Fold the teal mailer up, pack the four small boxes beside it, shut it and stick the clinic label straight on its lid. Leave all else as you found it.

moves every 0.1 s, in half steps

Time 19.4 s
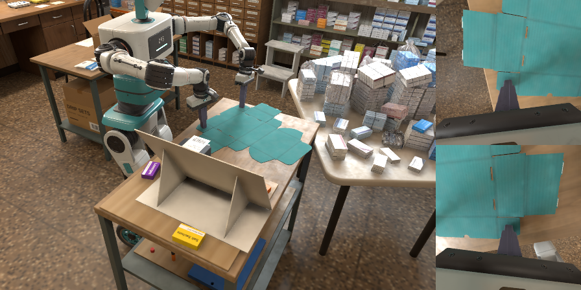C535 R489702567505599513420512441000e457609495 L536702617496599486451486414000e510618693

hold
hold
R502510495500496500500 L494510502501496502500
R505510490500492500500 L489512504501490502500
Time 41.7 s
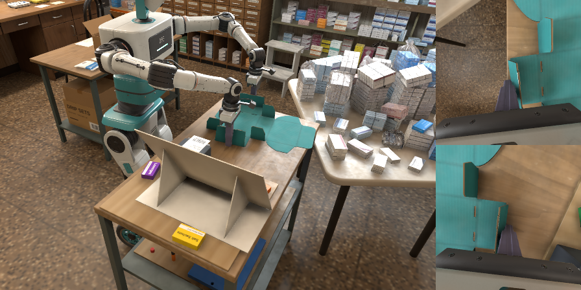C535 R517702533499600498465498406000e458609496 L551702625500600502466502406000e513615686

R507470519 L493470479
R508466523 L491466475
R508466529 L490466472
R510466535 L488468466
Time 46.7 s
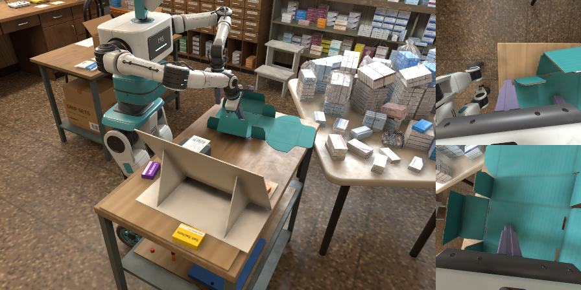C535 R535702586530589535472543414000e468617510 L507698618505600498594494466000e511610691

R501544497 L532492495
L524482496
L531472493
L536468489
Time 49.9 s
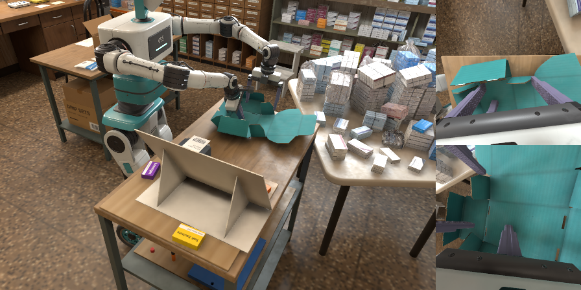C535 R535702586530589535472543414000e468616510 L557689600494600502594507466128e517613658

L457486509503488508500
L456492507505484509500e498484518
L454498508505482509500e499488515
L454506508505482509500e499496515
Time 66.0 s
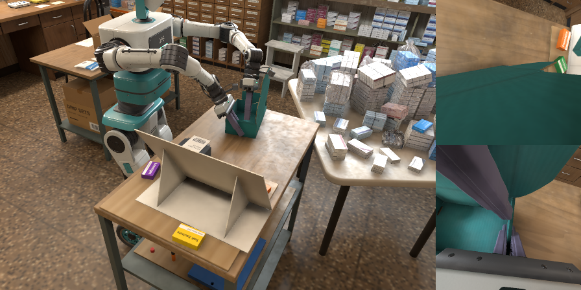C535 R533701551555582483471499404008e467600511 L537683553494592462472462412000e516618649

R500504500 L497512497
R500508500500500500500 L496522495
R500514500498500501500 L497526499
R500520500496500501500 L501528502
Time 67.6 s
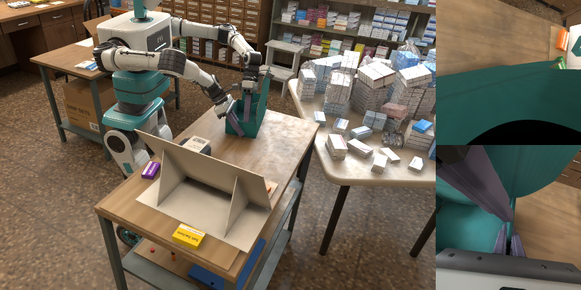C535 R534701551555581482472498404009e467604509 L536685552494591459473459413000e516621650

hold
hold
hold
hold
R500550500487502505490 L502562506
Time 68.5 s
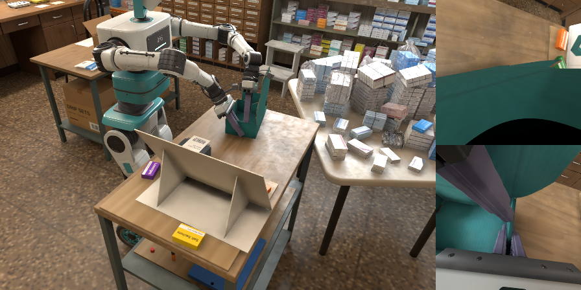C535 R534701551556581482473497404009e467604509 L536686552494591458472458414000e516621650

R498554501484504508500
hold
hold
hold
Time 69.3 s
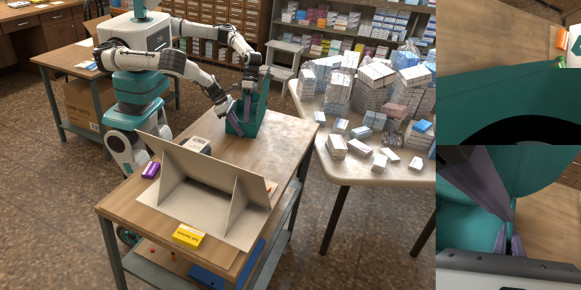C535 R534701551555581481473497404009e467604510 L536686552494591458472459413000e516621650

R500528500495504504510
R500506500505504502503
R501502502504502501500
R501500502
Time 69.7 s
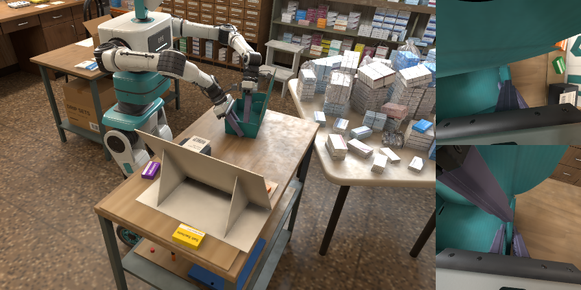C535 R533700552556581485472502404019e466604507 L536686552494590458472458414000e516621651

hold
hold
R505508496499500503500
hold
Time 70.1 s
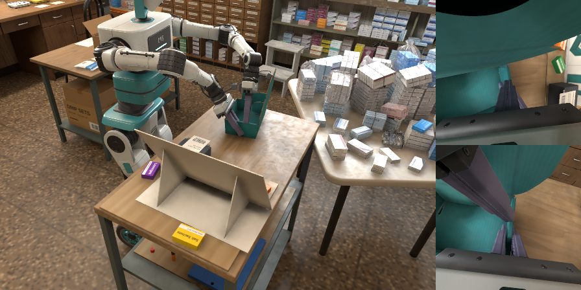C535 R533700552556581483471500404012e466604508 L536686552493590457471457414000e516622650

R504506499
hold
hold
L503564514
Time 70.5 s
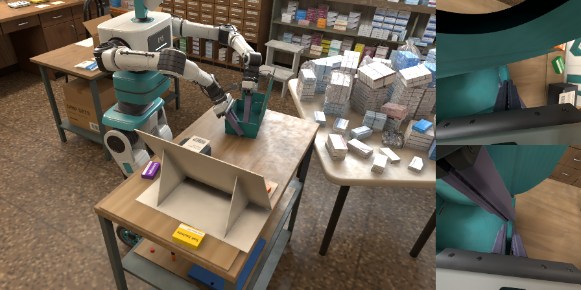C535 R533700552555581483471500404012e466604508 L536686551493590458472457414003e516621650

hold
hold
hold
R507510495
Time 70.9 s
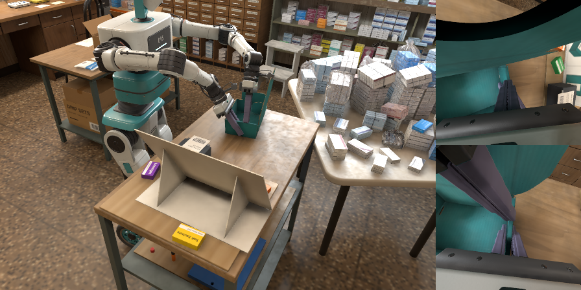C535 R533700552555581483471500404012e466604508 L536685551493590458473458414000e516621650

R507512495
hold
hold
R506512498501500502488 L505532513
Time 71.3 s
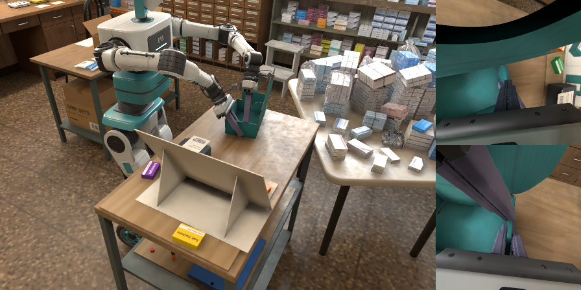C535 R533701552555582483471500404012e466604508 L536685551493590458473458414000e516621650

R505516496 L507496514
L507476508
L507466513
L509464537506500498500
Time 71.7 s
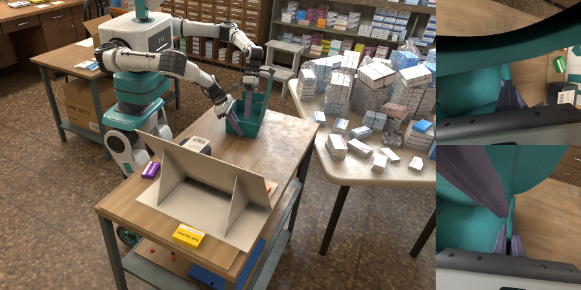C535 R533701551555582484472500404009e466604508 L537680556494593463473462411000e516618650

L516464562508500499500
L524476591514500497500
L528494615518500498500e501476568
L530502625520500497500e496478573
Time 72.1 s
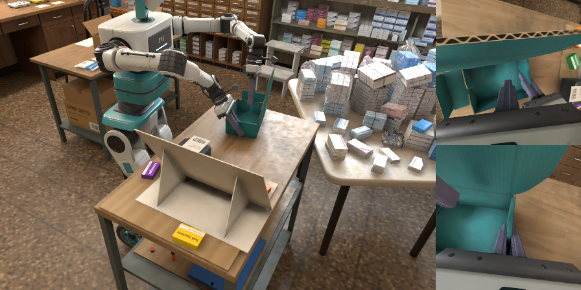C535 R533701551555582484472500404009e466604508 L542675577496596473472473408000e517612663

L528504628520500497500e494484568
L530502625521500499500e490484563
L530502625521500499500
L530502625521500499500
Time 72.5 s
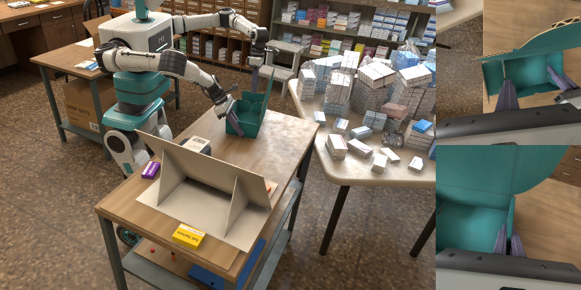C535 R534701551555582484472500404009e466604508 L549675609498599489472489405000e514608682

L529508623520500497500
L527536611518500498500
L522568592516500498500
L513594555
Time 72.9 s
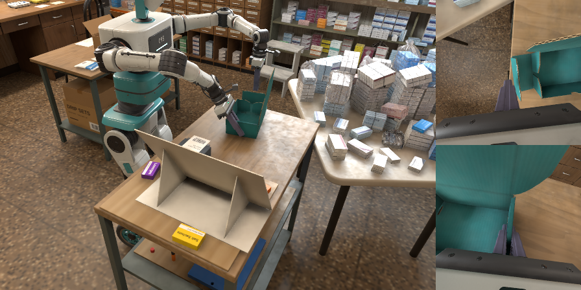C535 R534701551555582483471500404009e466604508 L553685628500600499472499404000e512611689

L505604520
L501590504
L501566497
L499540485
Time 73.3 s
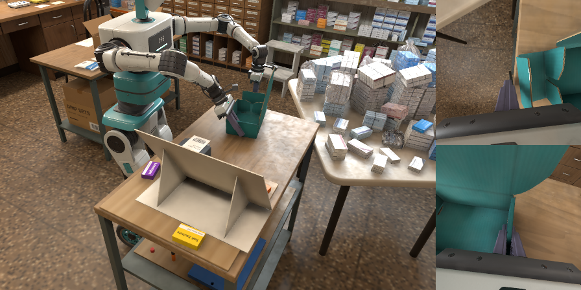C535 R534701551555582483471500404009e466604508 L554702629500600500472500404000e512619689

L495520474
L494506470e509496478
L492500471
L495494479
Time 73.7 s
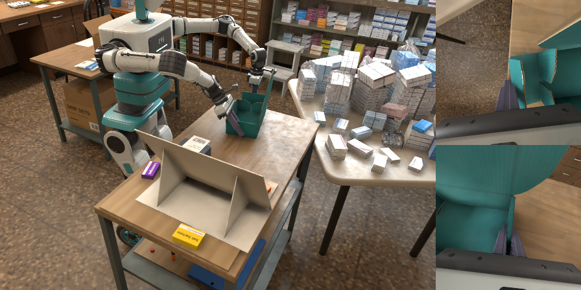C535 R534701551556581483472500404009e466604508 L552703624500600500472500404000e513619685

L497486486
L498478488
L497474486
L497472486
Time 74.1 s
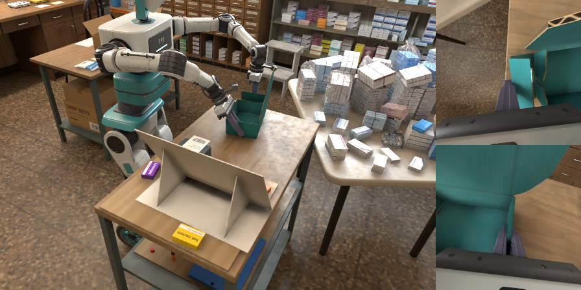C535 R534701551556581483471500404009e466604508 L552698622500600500472500404000e513617685

L497470484
L495468480
L495470479
L494474477492500503500
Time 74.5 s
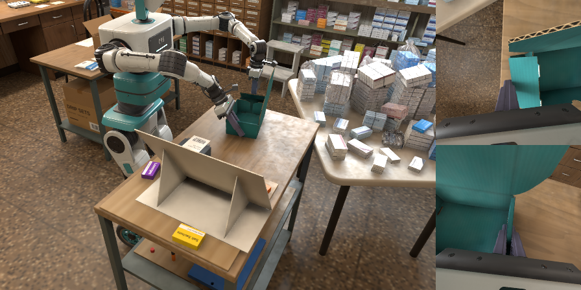C535 R534701551556581483471500404009e466604508 L550691618500600499472499404000e514614683

L495478474485500505500
L495484474483500506500
L497490480485500505500
L503492501498500501500
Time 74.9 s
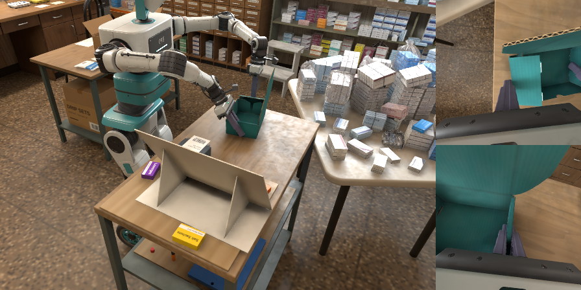C535 R534701551556581483471500404009e466604508 L549688613496599488472488405000e513614685

L509494525506500498522
L511500532491500503500
L510504535470500511540
L511506536454500514540
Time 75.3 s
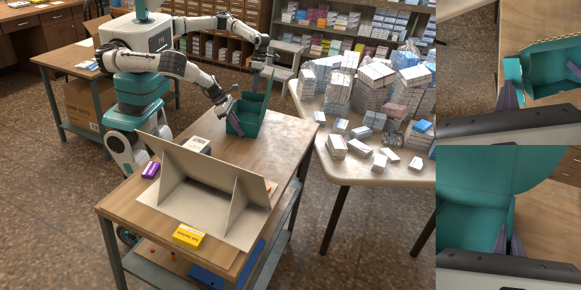C535 R534701551556581483471500404009e466604508 L551687620492597476473474407008e510616693

L513506538452500513540
L511506530461500510539
L508504516477500506500
L505502507491500503500
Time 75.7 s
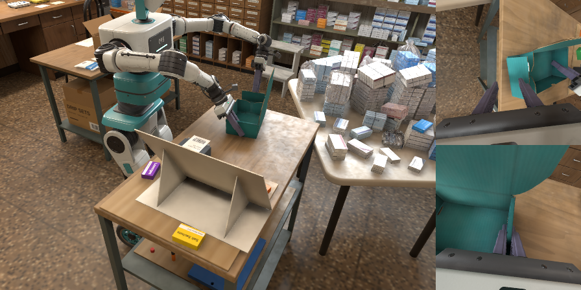C535 R534701551556581483471500404009e466605508 L553688626486587452475450417058e504622704

hold
hold
L502502499500500500500
hold
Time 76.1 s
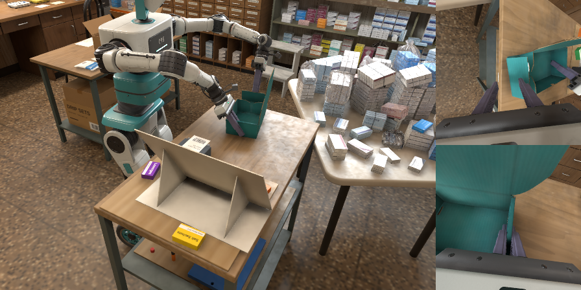C535 R534701551556581483471500404009e466604508 L553688626486587452475450417058e504623704

L501502497498500501500
L499512485492500503500
L498522471487498505500e504510492
L495514462483498506500
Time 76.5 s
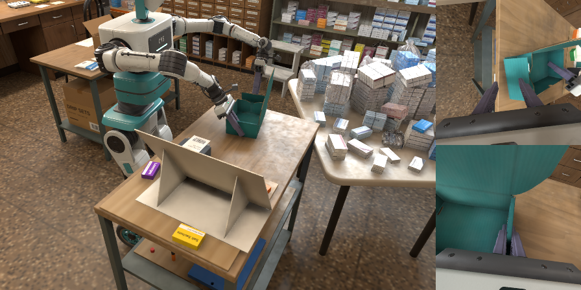C535 R534701551556581483471500404009e466604508 L552690622484583446477444421058e504624704

L491500457483500506500
L488492455
L488488453
L488488453500500500500
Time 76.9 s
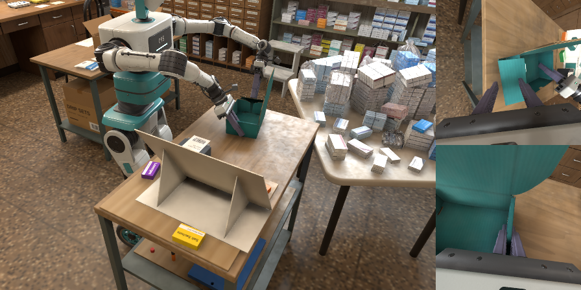C535 R534701551556581483471500404009e466604508 L549688611482579441478439424058e506626700

L488488453
L490490453
L487494452500500500496
L488500455
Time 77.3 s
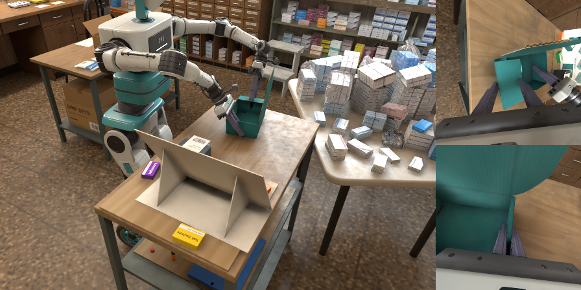C535 R534701551556581483472500404009e466604508 L547686602483579441478439424058e508625697

L490506461504500499488
R497518499 L495516474513500489500
L497522486522498477480
L500524494533496467500
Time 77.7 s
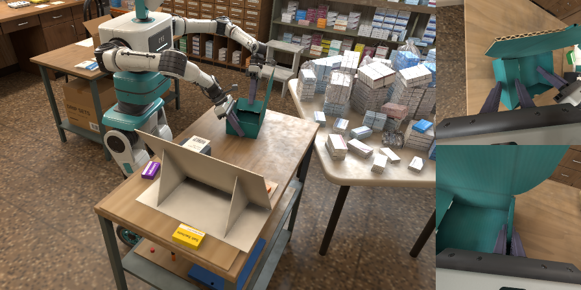C535 R534701551556581483471499404009e466604508 L546689599494588452472453416037e510623694

L500524494538496459493e516454469
L503528497537492455496
L505528496531490455500
L508528499525488457500
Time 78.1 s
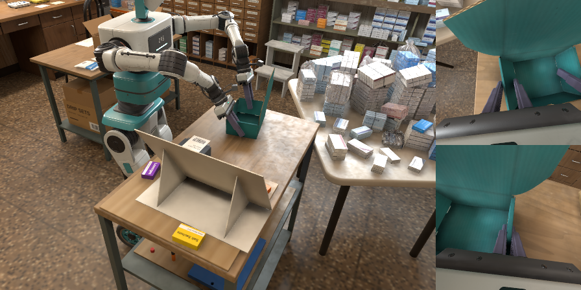C535 R534701551557581482471500404009e466604508 L547693599528594479468489406031e513614686

L511528500517488458506
L510530503512488462500
L508528504508490469500
L508524506509490478500
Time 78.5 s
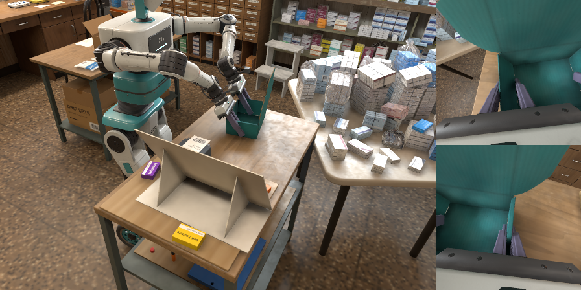C535 R534701551557581483471500404009e466604508 L548698599555583491476506403039e516617675

L510520509512492485478
L506514511512502492500
L504510511512510498490
L504508511509508501490
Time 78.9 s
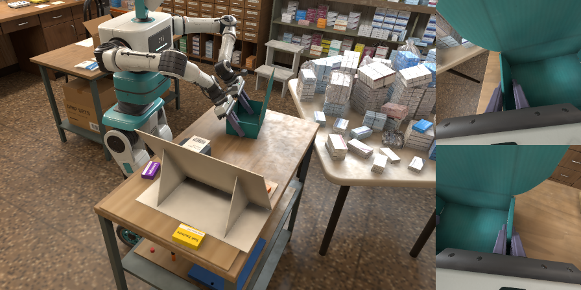C535 R534701551557581482471499404009e466604508 L549699601558581493472512405020e516617674

L503508501504502501476
hold
hold
hold
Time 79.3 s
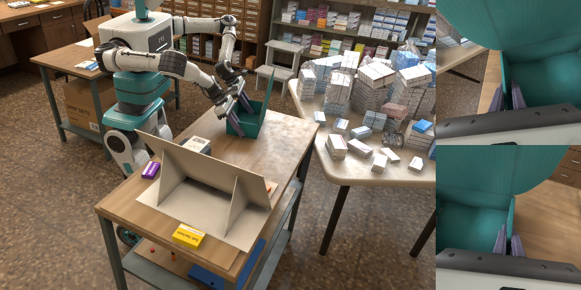C535 R534701550557581483471500404009e466604508 L549700601557582492471511405014e516617675

L501502496502498499500
L501506497500496500500
L503506501496496499500
L503508503494496500500
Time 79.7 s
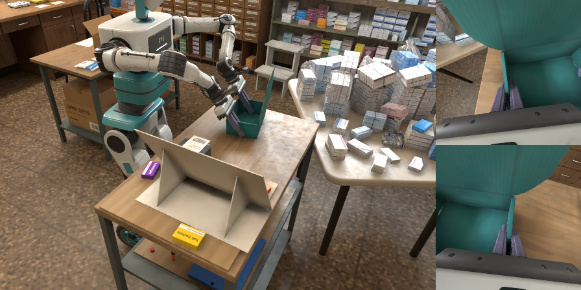C535 R534701550557581483471500404009e466604507 L549700601555582485471502404008e514617681

L505504502496496499500
L505502502497498499500
hold
L503504503
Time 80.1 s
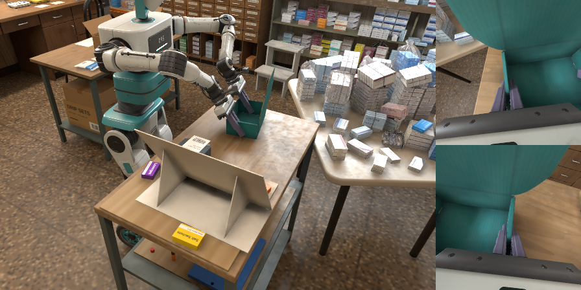C535 R534701551557581483471500404009e466604508 L549700601554582484471500404008e514618682

hold
hold
R500512500502498506517
R505506496
R505492496
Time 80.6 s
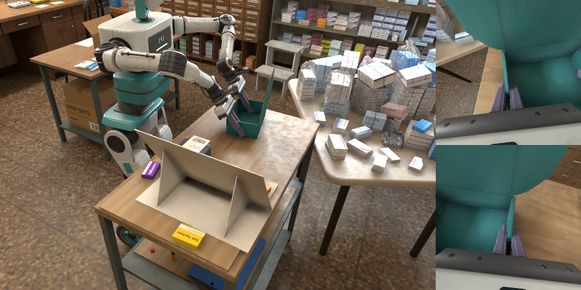C535 R535701551557581484472500404015e466604507 L549700601555582484472500404008e514618682

R501472496
R500436500
R501408504501500502494
R507398521506498506500
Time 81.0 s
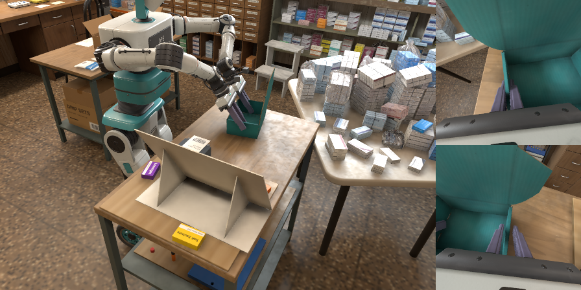C535 R535688551555582484472500404026e463596506 L549700601555582484472500404008e514618682

R515404543515496512481
R529444583527494522500
R541490615537492532495
R545510626540490535500
